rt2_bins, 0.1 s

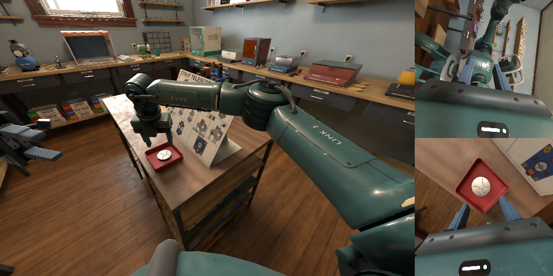R 538 55 103, 16 -2 -99, -19 -98 -1, 67. L 391 241 249, -45 -89 0, -1 0 100, 42. Base. Head -13 38. Camera 113 -20 434, 77 -18 -61, -23 -97 0

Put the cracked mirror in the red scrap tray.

0 128 128 128 128 128 128 100 128 128 128 128 128 128 158 128 128 128 128 128
